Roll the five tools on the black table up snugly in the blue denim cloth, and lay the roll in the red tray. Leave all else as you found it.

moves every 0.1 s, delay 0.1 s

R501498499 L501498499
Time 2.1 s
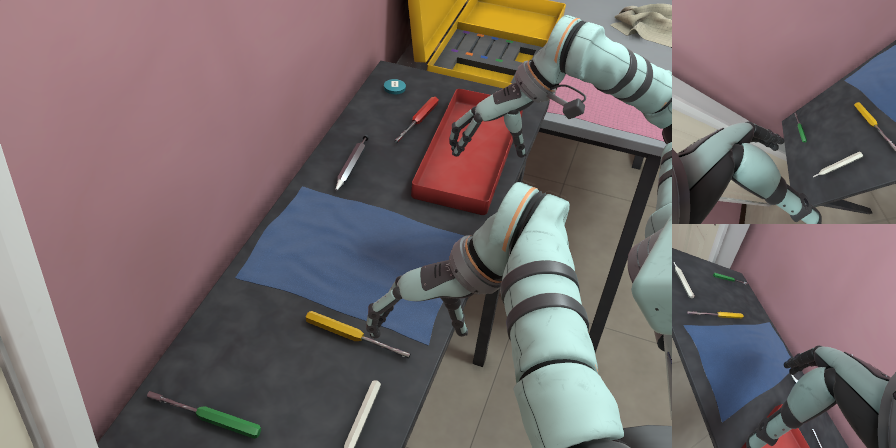C543 R558697507500600500400500507080t513490603i518589604m503590605e641693519 L523688410500600500600500494081t513510603i518411604m503410605e551650334

B500496496
B501485484
B503471469
B503458456
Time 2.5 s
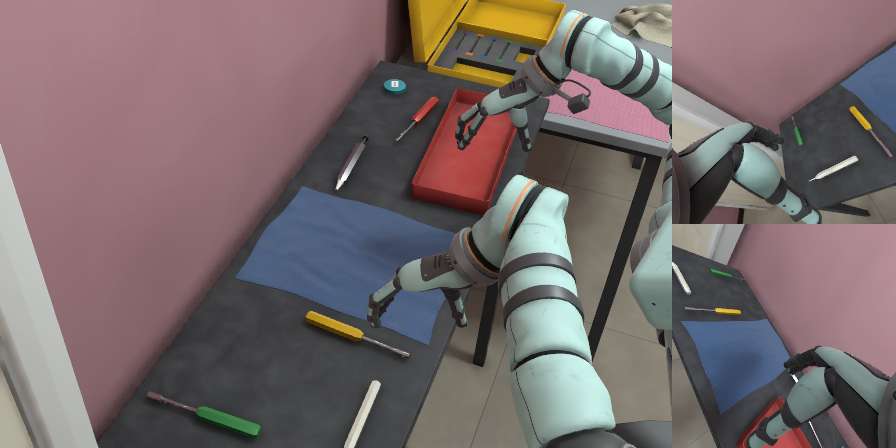C543 R562696512500600501400500510080t513490603i518589604m503590605e643693522 L524688417500600501600500490081t513510603i518411604m503410605e550650339

B503448446
L503499505 B503443440
B503443439
B503446443
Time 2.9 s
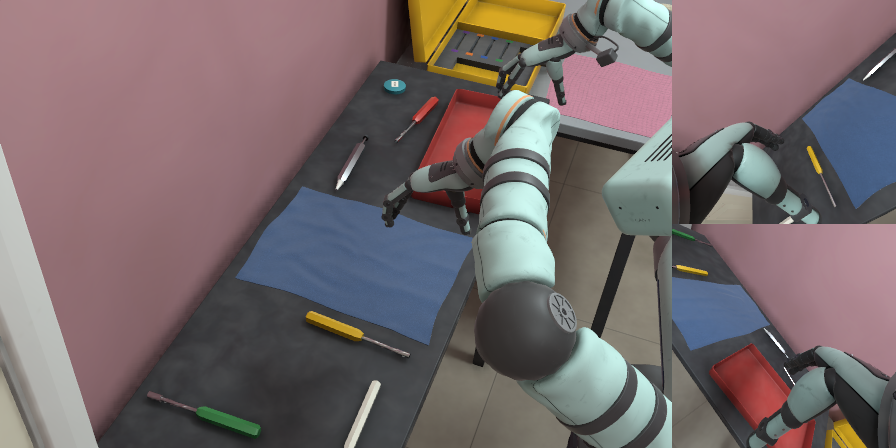C543 R585697550500600499404500527080t513490603i518589604m503590605e665694541 L531688462500600499596500474081t513510603i518411604m503410605e544650375

B503453451
B502464462
B501477475
hold
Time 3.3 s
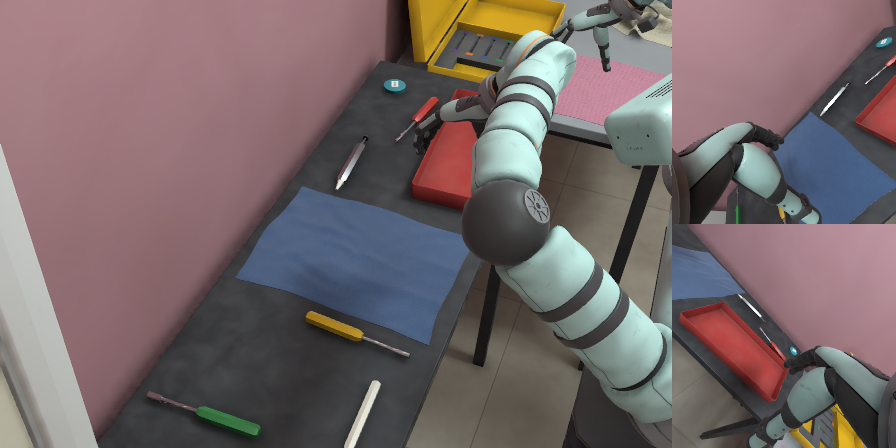C543 R608697575500600499408500539080t513490603i518589604m503590605e689693557 L544688496500600499592500461081t513510603i518411604m503410605e543649410

hold
hold
hold
hold
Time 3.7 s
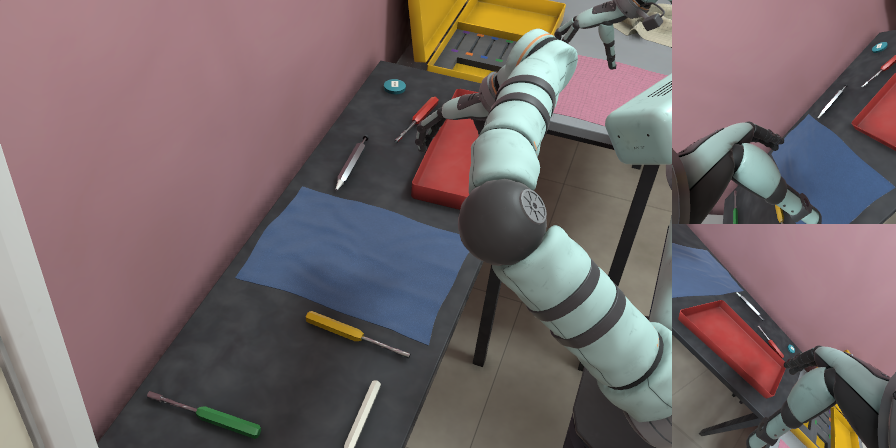C543 R609696574500600500408500540080t513490603i518589604m503590605e691693558 L543688495500600500592500460081t513510603i518411604m503410605e543650414

hold
hold
hold
hold
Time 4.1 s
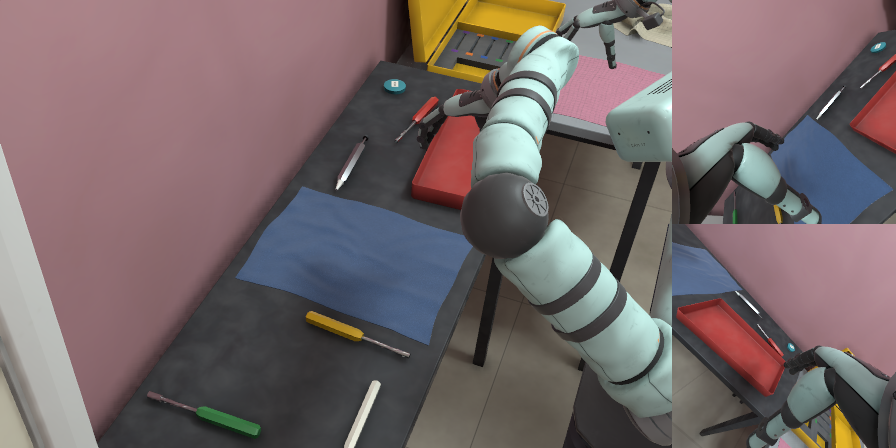C543 R610697576500600500408500540080t513490603i518589604m503590605e691693558 L544688497500600500592500460081t513510603i518411604m503410605e544650415

hold
R487506505500501500500t500503501i500497501m500497500 L489505489500494500500t500497501i500503501m500503500
R473514511500502500500t500509501i500491501m500491500 L477511477500487500500t500492501i500509501m500509500
R462519513500502500500t500512501i500489501m500488500 L467515469500482500500t500488501i500511501m500512500
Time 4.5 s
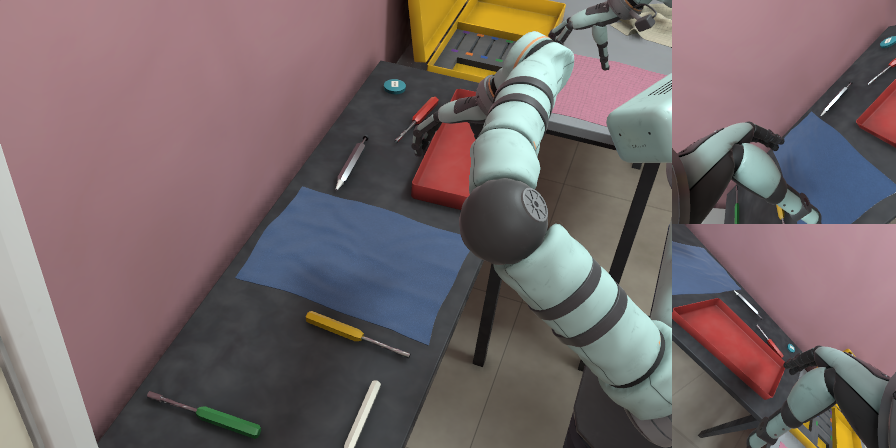C543 R607698576500600500409500541080t513490603i518588604m503589605e690693559 L542689494500600500593500463081t513510603i518412604m503411605e543650413

R455522515501503500500t500512500i500488500m500488500 L462518464500479500500t500488500i500512500m500512500
R453524517501503501500t500511500i500490500m500488500 L460519461500478500500t500489500i500510500m500512500
R453524518501503501500t500502500i500499500m500499500 L459520460500478500500t500499500i500501500m500501500
R453524518501503501500t500508500i500495500m500496500 L459520461499477501500t500492500i500505500m500504500
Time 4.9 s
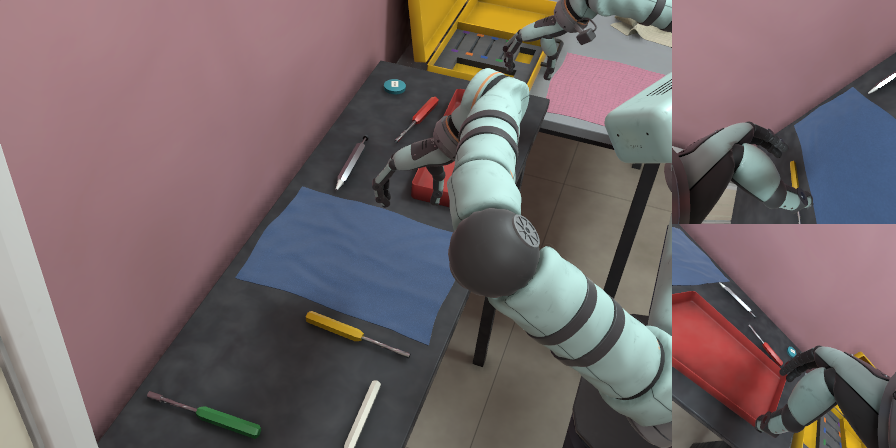C543 R585709584501600499410501545054t513506605i518572606m503573605e679686565 L524699477501600501600499497054t513494605i518428606m503428605e540651403

R453524518501503501500t500504500i500497500m500496500 L458520461499477501500t500496500i500503500m500504500e490511484
R453524518501503501500 L458520460500477500500e489514484
R453525517501503501500t500503500i500498500m500498500 L458520460500477500500t500497500i500502500m500502500e491513486
R453525517501503501500t500510499i500494499m500497499e448492507 L459520460499477501500t500490499i500506499m500503499e491513490
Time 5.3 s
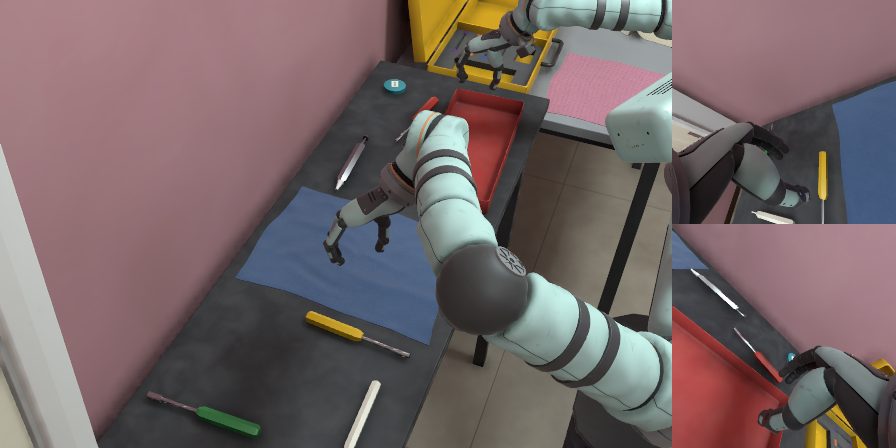C543 R564721593501600499412501548047t513510605i518570606m504569605e661680571 L505708460501600501595499532047t513491605i518430606m504431605e536655394

R455522517501503501500t500501500i500499500m500499500 L459520461499477501500t500499500i500501500m500501500
R462517514t500497500i500501500 L459520460500477501500t500503500i500499500
R472515510501502501500m500501500 L459520460500477501500m500499500
R485507505 L459520461500477501500
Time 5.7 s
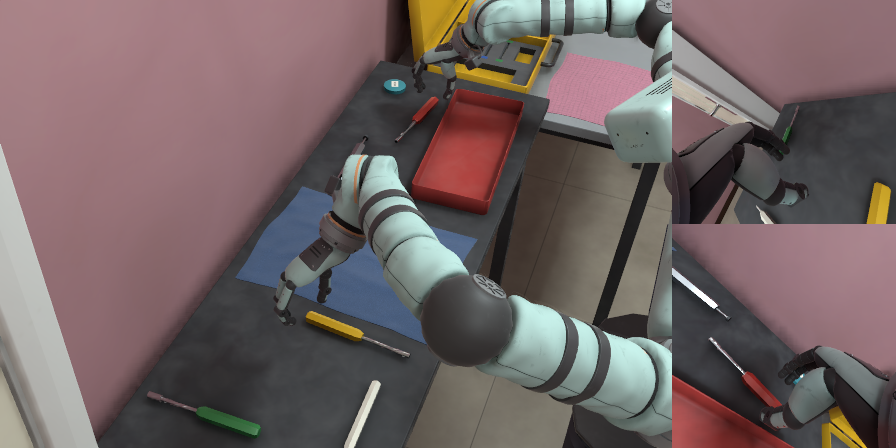C543 R546731599501600499414501551043t513512605i518568605m504568605e640678573 L486718443500600500578500563044t513488605i518432605m504432605e532660388

R495501501 L459520461500478500500t500501500
L461519463500478500500
L464518465499480501500
R501498499 L469515470499483501500
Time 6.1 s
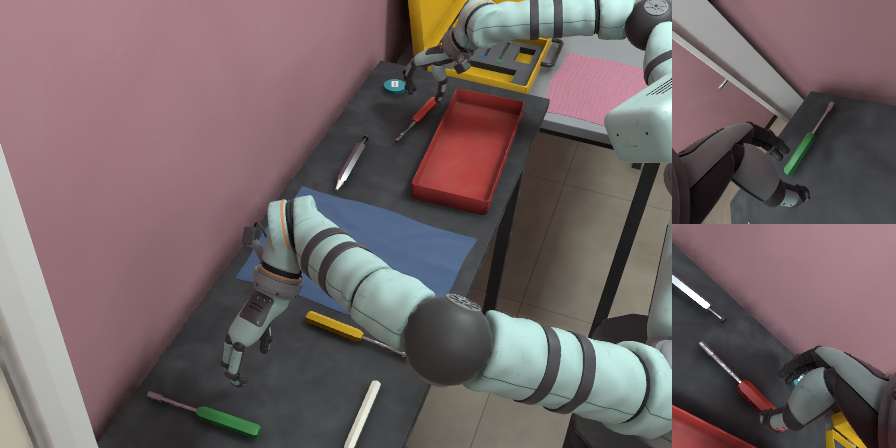C543 R543732600500600500415500552045t513510605i518568605m504569605e636678573 L469728426501600500552499586046t513490605i518432605m504431605e528668388

L475512477500486501500
L487506487
L497500496500498501500
hold
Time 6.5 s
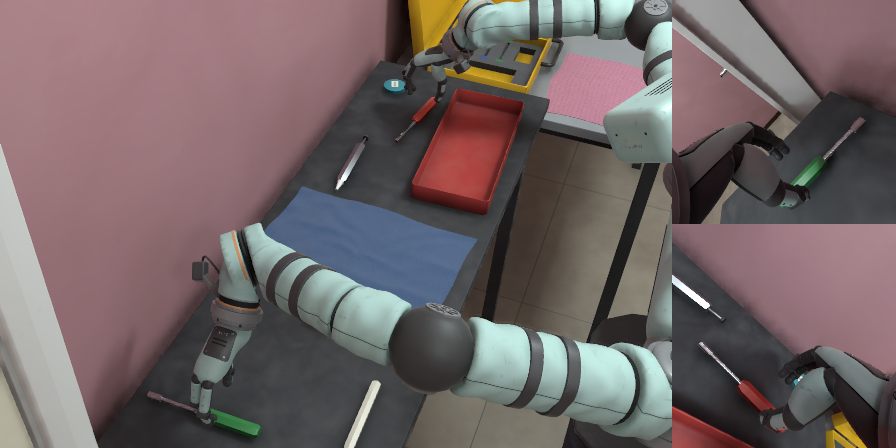C543 R543732600500600500415500552045t513510605i518568605m504569605e636678573 L459732417501600500537500593046t513490605i518432605m504431605e525674391

hold
hold
hold
R501497498
L502497499
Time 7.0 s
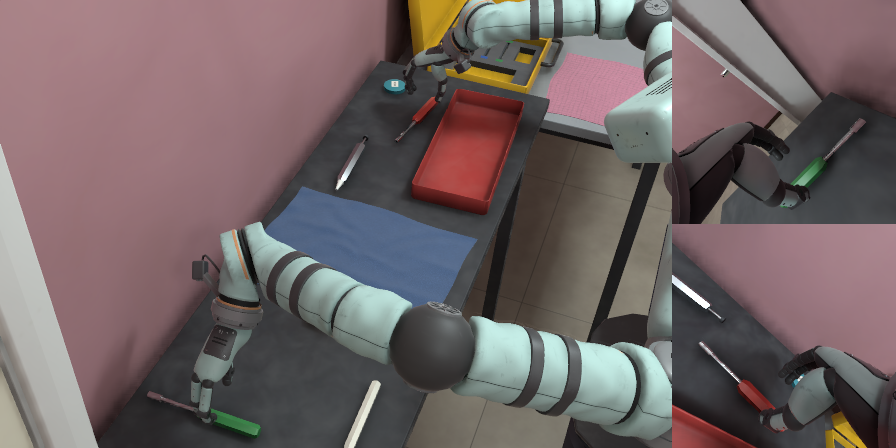C543 R543732600500600500415500552045t513510605i518568605m504569605e636678573 L460732418500600500537500593046t513490605i518432605m504431605e525675391

L502497499
R501497499
hold
hold
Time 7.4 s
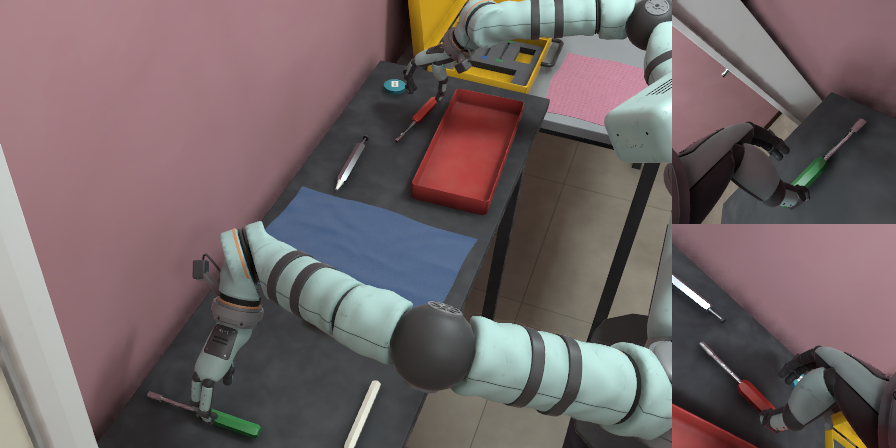C543 R544732600500600500415500552045t513510605i518568605m504569605e636678573 L460732418500600500537500593046t513490605i518432605m504431605e525674391

L502506498t500495500i500505500m500505500
L503514497
L503519497t500495500i500505500m500505500
L502520498t500496500i500505500m500504500
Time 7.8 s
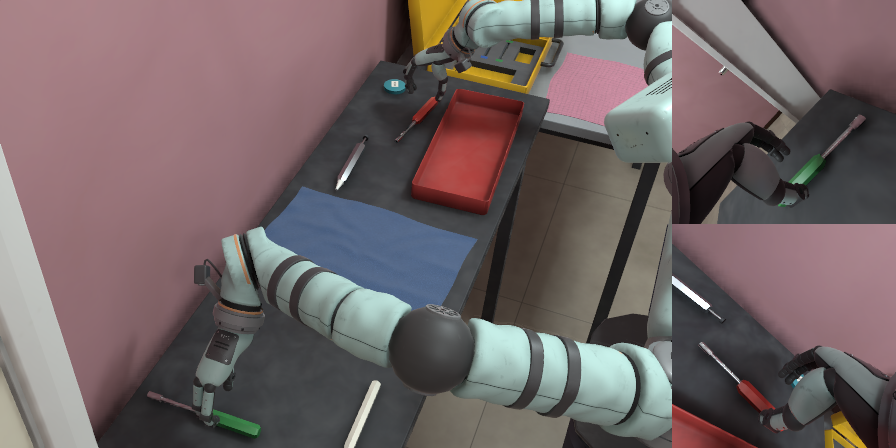C543 R543732600500600500415500552045t513510605i518568605m504569605e636678573 L460735417500600500537500593039t513487605i518435605m504435605e525675391

L501517499t500496500i500505500m500504500
L501513499t500496500i500505500m500504500
L502506499t500495500i500506500m500504500
Lt500495500i500506500m500504500
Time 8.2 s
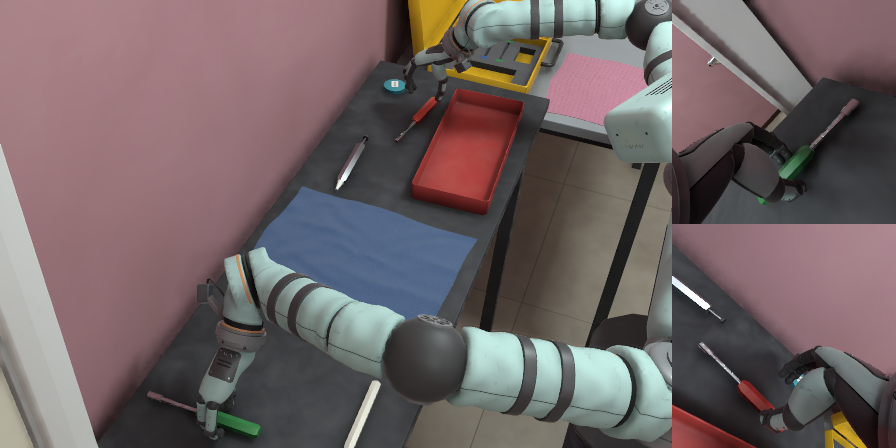C543 R543732600500600500415500552045t513510605i518568605m504569605e636678573 L460743417500600500537500593029t513482605i518441605m504440605e524679391

L501500498t500495500i500506500m500504501
Lt500495500i500506500m500504501
Lt500495500i500506500m500505500
Lt500494500i500506500m500506500
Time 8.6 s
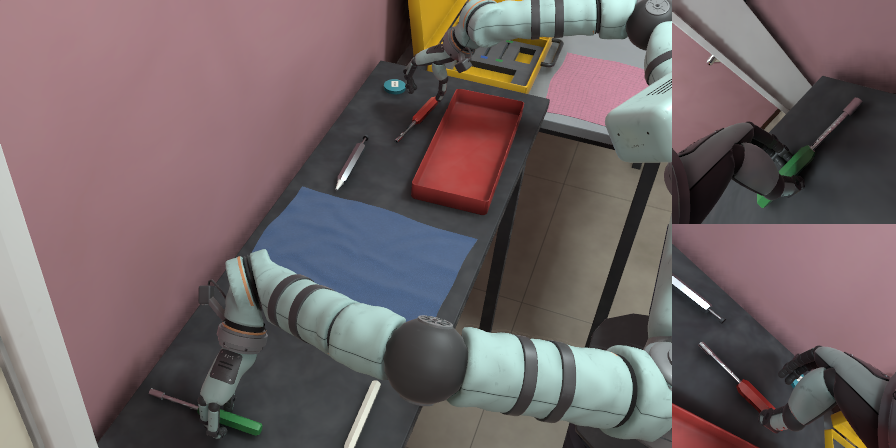C543 R544732600500600500415500552045t513510605i518568605m504569605e636678573 L460743417500600500537500593019t513478605i518448606m504445606e524679391

Lt500499499i500502499m500506499
Lt500497499i500503499m500501500
L501498499t500490498i500508498m500502499
L501484499t501483496i499511497m500503498
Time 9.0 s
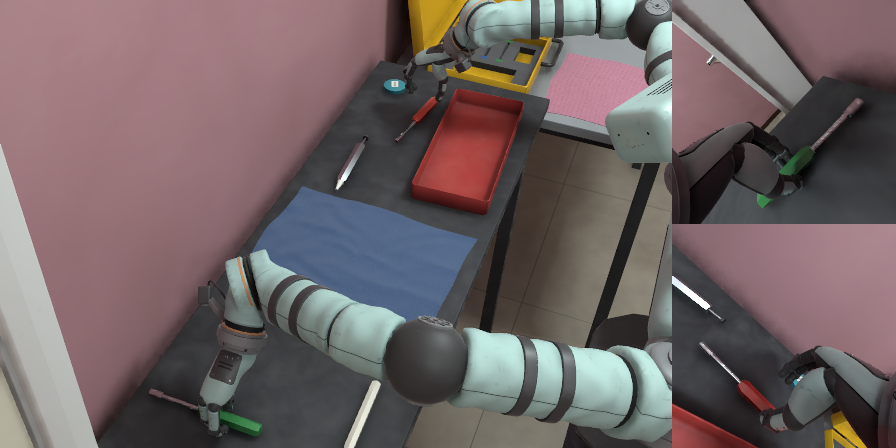C543 R544732600500600500415500552045t513510605i518568605m504569605e636678573 L460743417500600500537500593016t513478605i518449606m504449606e524679391

L502469501500501500500t502480494i499514495m500505497
L510464510500507500500
L520467521500515500500
L529480533501523499500
